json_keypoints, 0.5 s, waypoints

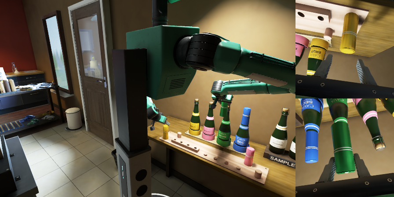R 532 -64 336, 73 23 -64, -29 96 1, 42. L 269 242 143, 73 22 -64, -29 96 0, 58. Base. Camera -431 -683 700, 49 82 -30, 85 -52 -2
{"right": {"points": [443.6, -91.8, 412.8, 540.7, -94.1, 335.8, 522.5, -34.6, 336.2]}, "left": {"points": [181.5, 215.7, 220.6, 258.2, 279.4, 143.4, 280.4, 205.1, 143.1]}, "base": [0.0, 0.0, 0.000]}

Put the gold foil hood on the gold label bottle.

{"right": {"points": [444.1, -92.9, 411.3, 541.1, -94.5, 334.3, 523.2, -36.2, 334.8]}, "left": {"points": [177.3, 220.9, 217.4, 253.9, 284.6, 140.0, 276.1, 210.3, 139.8]}, "base": [0.1, -0.1, 0.000]}
